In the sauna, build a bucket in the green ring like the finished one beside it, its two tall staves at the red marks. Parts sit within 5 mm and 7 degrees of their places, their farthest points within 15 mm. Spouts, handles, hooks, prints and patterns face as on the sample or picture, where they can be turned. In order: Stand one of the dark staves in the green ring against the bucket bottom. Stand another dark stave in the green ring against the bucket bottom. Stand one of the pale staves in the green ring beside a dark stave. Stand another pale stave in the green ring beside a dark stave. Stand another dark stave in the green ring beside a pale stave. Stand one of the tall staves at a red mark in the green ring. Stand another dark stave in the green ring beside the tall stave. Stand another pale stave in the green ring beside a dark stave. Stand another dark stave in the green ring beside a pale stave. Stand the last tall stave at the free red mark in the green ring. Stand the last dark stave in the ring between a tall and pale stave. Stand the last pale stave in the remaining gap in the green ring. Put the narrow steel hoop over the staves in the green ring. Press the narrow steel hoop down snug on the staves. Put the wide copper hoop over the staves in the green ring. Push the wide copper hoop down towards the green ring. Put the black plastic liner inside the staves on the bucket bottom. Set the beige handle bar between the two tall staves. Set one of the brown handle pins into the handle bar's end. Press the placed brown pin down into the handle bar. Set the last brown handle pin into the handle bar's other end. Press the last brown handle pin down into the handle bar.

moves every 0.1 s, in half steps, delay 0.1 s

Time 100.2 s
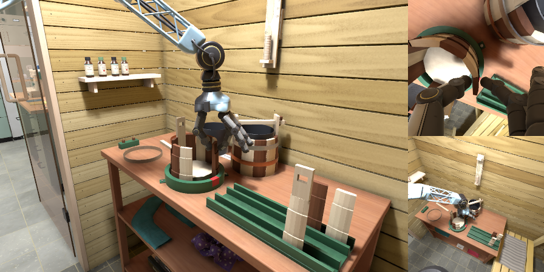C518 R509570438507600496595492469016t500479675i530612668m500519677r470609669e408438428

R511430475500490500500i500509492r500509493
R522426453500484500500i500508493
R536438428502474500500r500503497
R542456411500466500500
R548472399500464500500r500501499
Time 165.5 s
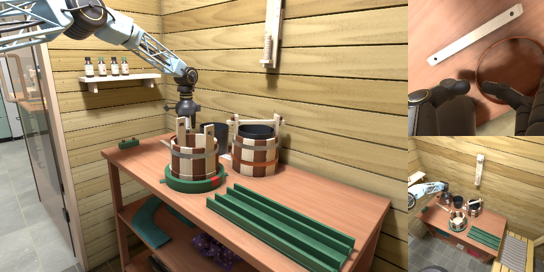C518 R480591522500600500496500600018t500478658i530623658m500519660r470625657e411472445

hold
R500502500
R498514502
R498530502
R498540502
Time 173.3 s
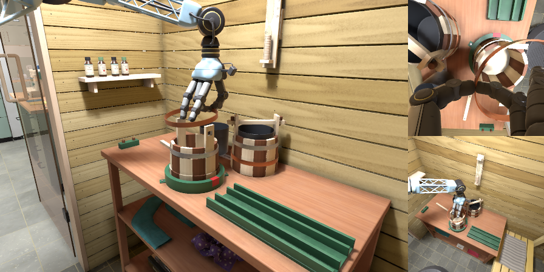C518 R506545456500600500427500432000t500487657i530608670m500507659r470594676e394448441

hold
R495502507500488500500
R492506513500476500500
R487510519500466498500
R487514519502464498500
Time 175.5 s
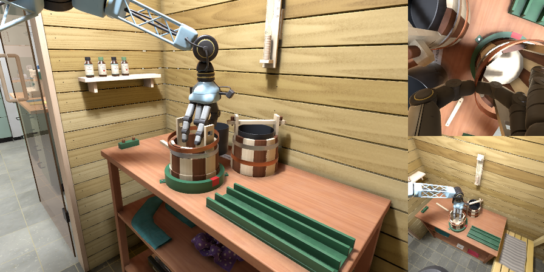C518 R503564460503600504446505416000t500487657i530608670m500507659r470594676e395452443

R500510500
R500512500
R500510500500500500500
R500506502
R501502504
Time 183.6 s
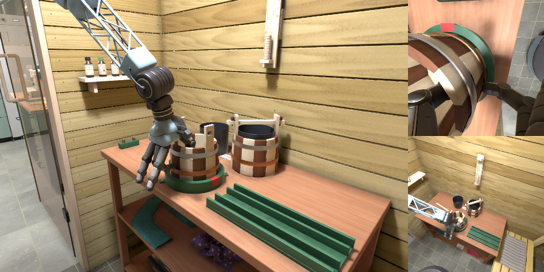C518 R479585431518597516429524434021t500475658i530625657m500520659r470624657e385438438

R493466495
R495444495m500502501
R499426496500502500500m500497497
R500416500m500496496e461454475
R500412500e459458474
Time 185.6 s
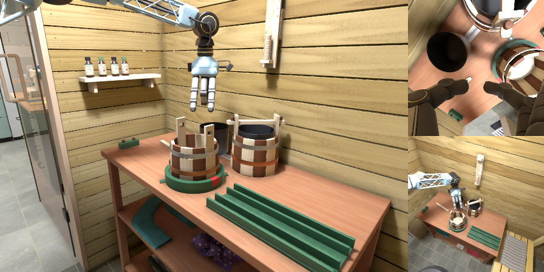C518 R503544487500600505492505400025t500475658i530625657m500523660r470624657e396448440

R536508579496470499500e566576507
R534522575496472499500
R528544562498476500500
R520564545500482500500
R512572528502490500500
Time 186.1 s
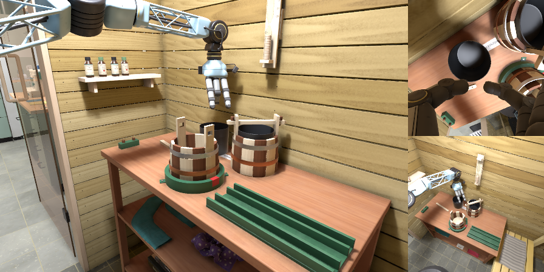C518 R511549505500600499517499402025t500475658i530625657m500523660r470624657e414468442

R506564513502496498500
R501542504
hold
R500504500
hold
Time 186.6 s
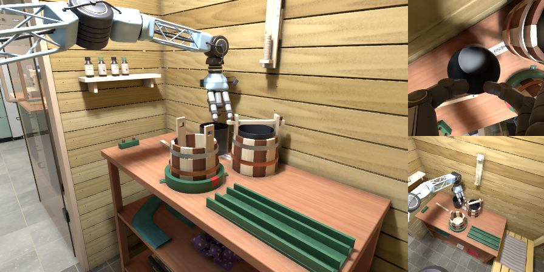C518 R512561508500600499521499402025t500475658i530625657m500523660r470624657e418477442

hold
Rt500495503m500505503
Rt500471513i500499500m500528513r500498501
Rt500438511i500496502m500562513r500496502
Rt500419497i500500499m500578500r500496502
Rt500431486i500496501m500558492r500497501
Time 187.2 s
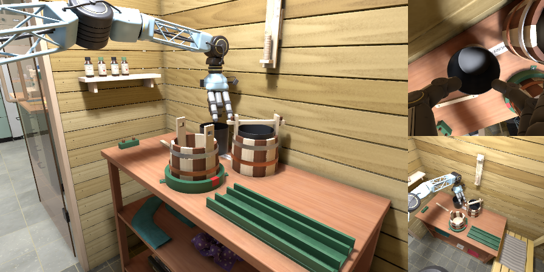C518 R512561508501600499520499402078t500450671i530622659m500552674r470622658e418477442

Ri500497501m500534487r500498501
Rm500518490
Rt500492494
Rt500499500i500499500m500502498
R500508500t500504504i500495502m500494502r500495502
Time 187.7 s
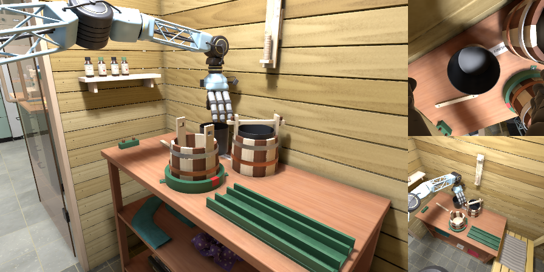C518 R512561508501600499520499402152t500383657i530618660m500617661r470619660e418477442

R500522502t500508508i500492505m500490506r500492505
R500534502t500511509i500491506m500490507r500489507
R500540502t500512510i500490508m500490509r500489508
R500536500t500513509i500489508m500489508r500490507
R500532500t500512508i500489508m500488508r500490507
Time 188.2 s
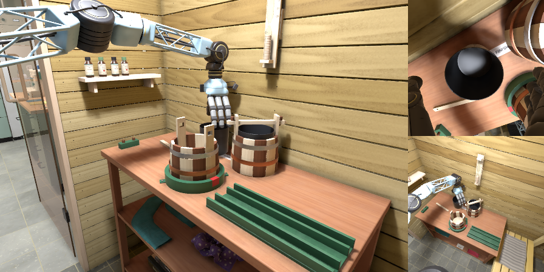C518 R512567508500600499520499402152t500391666i530607667m500606669r470608667e418480443

R498522500t500512508i500488508m500488507r500490507
R498510500t500512506i500488506m500488505r500489507
R500500500500500500500t500513503i500488503m500488502r500488505
Rt500507501i500493501m500495500r500488502
Rt500504500i500495500m500496500r500490501
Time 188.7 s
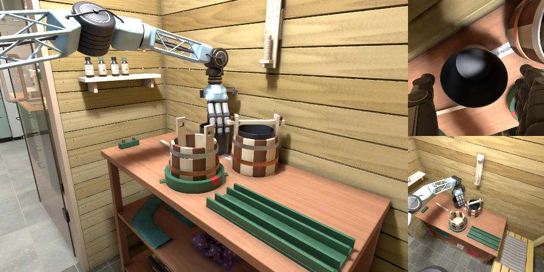C518 R512572508500600499520499402152t500410676i530589678m500587678r470592677e418482443

Rt500498500i500496500m500497500r500495500
Rt500501500m500497500r500498500
Rt500503500
hold
Rt500501500i500499500m500499500r500499500
Rt500500499
Rt500503499i500496500m500496500r500496500
Rt500504500i500496500m500495500r500496500
Rt500505500i500496500r500496500
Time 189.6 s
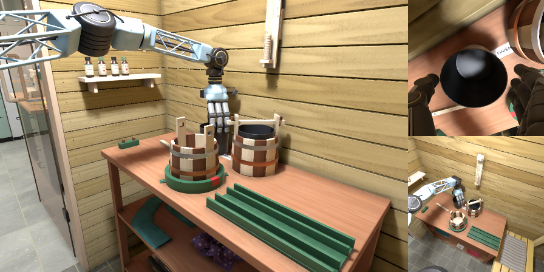C518 R512572508500600499520499402139t500417676i530579678m500579678r470579678e418482443

Rt500504500i500496500m500496500r500496500
Ri500496500m500496500r500496500
Rt500498500i500496500m500496500r500496500
Rt500497500i500496500m500496500r500496500
Ri500496500m500495500r500496500
Ri500496500m500495500r500496500
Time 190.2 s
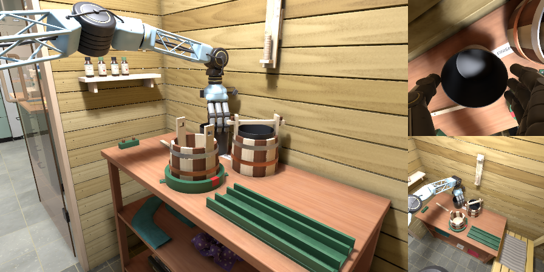C518 R512572508500600499520499402130t500418676i530572678m500572678r470572678e418482443

Ri500496500m500495500r500496500
Ri500496500m500501500r500495500
Ri500495500m500501500r500495500
Ri500495500r500495500
Ri500495500r500495500
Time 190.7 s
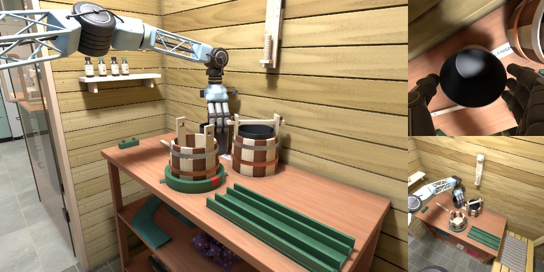C518 R512572508500600499520499402129t500417676i530565678m500570678r470565678e418482443

Ri500495500r500495500
Ri500495500r500499500
Ri500495500r500501500
Rt500509500i500499500m500499500r500499500
Rt500513501i500499500m500497500r500497500
Rt500515501i500497500m500495500r500495500
Rt500512502i500493501m500495501r500493501
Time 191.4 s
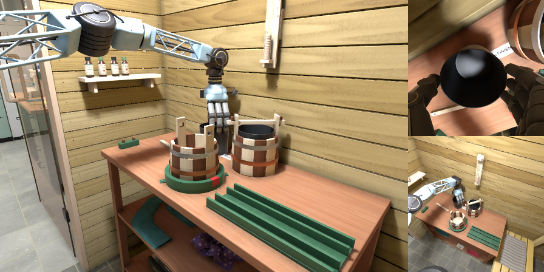C518 R512572508500600499520499402126t500420676i530563678m500570678r470563678e418482443

R500488500m500494501
R500470500
R500444500i500493500r500493500e496480497
R498422500
R498410500
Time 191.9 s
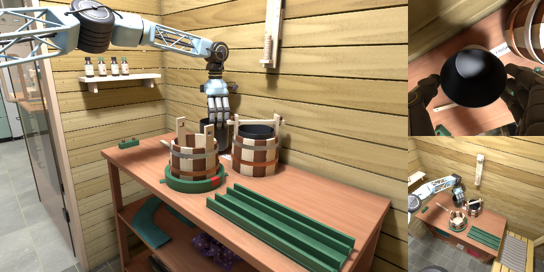C518 R512564508500600499520499402126t500420675i530562678m500569678r470563678e418480443

R498406500
R501408496
R500408498500498500500
R497410490500490500500
R493410477500478500500
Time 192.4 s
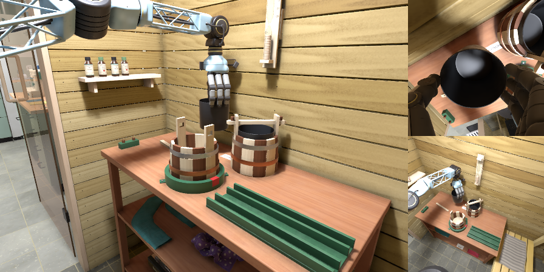C518 R512541508501600499521499402126t500420675i530562678m500569678r470563678e418470440

R487420460500464502500e469438492
R481436445498448502500e455428492
R478454435498438500500e447418489
R477468428500432500500e446416481
R476474424500432500500
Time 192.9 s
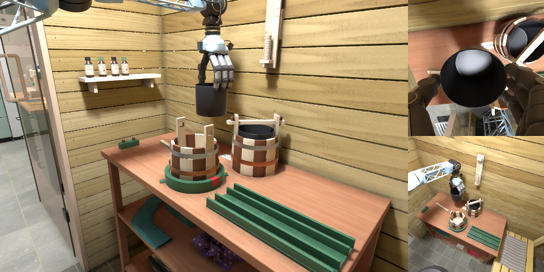C518 R508525495501600500559500419126t500420675i530562678m500569678r470563678e410453437

R478480424498430500500
R476478424498428500500
R474478420498426500500
R475476418498424500500
R475478418498422500500
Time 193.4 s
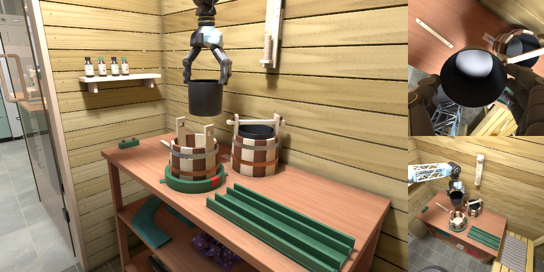C518 R502520475501600501596499471126t500420675i530562678m500569678r470563678e399432428

R475478418498422500500
R475476414498420500500e478434439
R473476414498420500500
R473480414498420502500
R476488422498428502500
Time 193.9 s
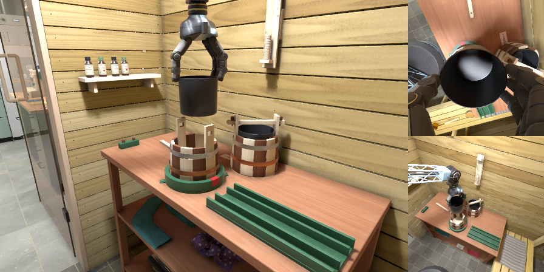C518 R495515454501600501591499542126t500420675i530562678m500569678r470563678e393413412

R485508446500452500500
R491522475500476500500
R497520494498492502500
hold
hold
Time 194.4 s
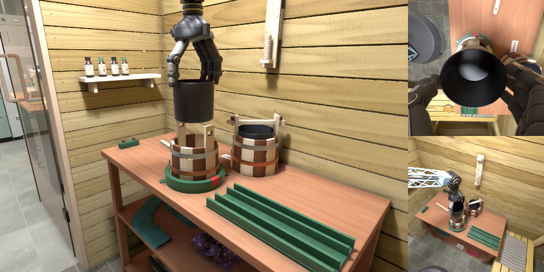C518 R493517444500600501574499567126t500420675i530562678m500569678r470563678e392406402

hold
hold
hold
R498498502498500498500
R495498505495500493500
R491500509491500491500
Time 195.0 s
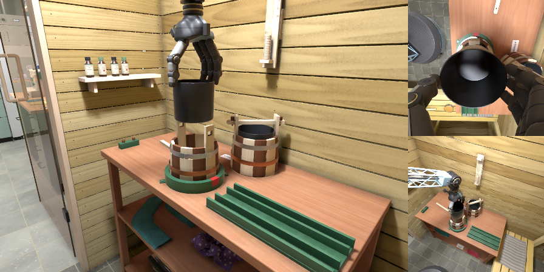C518 R492517444500600500574500567126t500420675i530562678m500569678r470563678e392406402

R489500511491500491500
R491502509491500493500
R493504507491500493500
R495506505
R496508503
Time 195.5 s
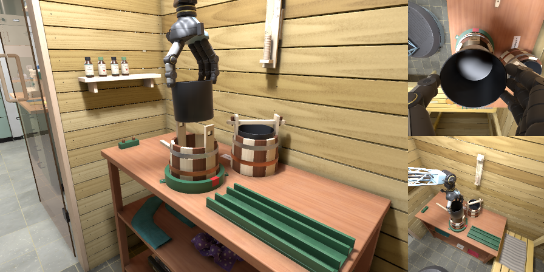C518 R491518446508599493574499567126t500420675i530562678m500569678r470563678e387407406

R500510500
R500512500
R497508504
R493502505
R495500505
